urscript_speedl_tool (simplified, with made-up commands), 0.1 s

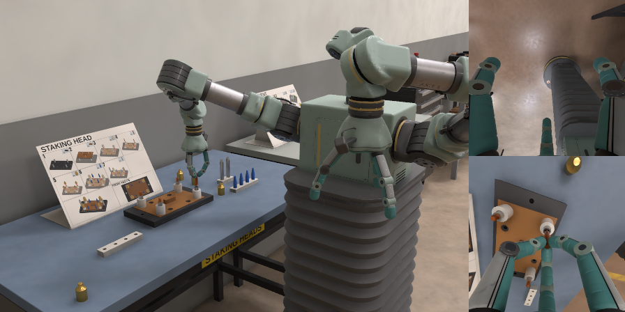R -153 577 1650, 0 100 0, 63 0 -78, 4, tips 0 -10 146, 10 5 146, -9 5 146. L 224 332 816, 0 100 0, -99 0 14, 142, tips 0 82 147, 71 -41 147, -71 -41 147. Base. Camera 698, -1 30 95, 100 2 0

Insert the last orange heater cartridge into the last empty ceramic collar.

right: speedl(in_tool([0.002, 0.010, 0.022, 0.00, 0.00, 0.00]), a=5)
right: rq_move(255)
right: set_thumb([0.000, 0.000, 0.000])
right: set_index([0.000, 0.000, 0.000])
right: set_middle([0.000, 0.000, 0.000])
left: speedl(in_tool([0.000, 0.000, 0.000, 0.00, 0.00, 0.00]), a=5)
left: rq_move(0)
left: set_thumb([0.000, 0.000, 0.000])
left: set_index([0.000, 0.000, 0.000])
left: set_middle([0.000, 0.000, 0.000])
set_base([0.000, 0.000, 0.00])
